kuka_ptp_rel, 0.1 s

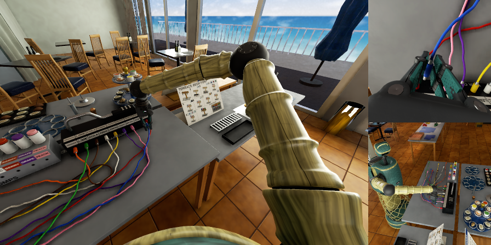R joints 115 15 59 89 -63 -69 50, 780 56 916, -1 0 -100, -21 98 0, 16. Torso joints 565. Base. Camera 134 -19 1426, 76 -18 -62, -22 -97 0

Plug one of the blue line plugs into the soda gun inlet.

PTP_REL {A1 -1.52, A2 -1.47, A3 0.43, A4 -2.79, A5 -0.10, A6 -0.89, A7 -4.34}
GRIP(0.0)
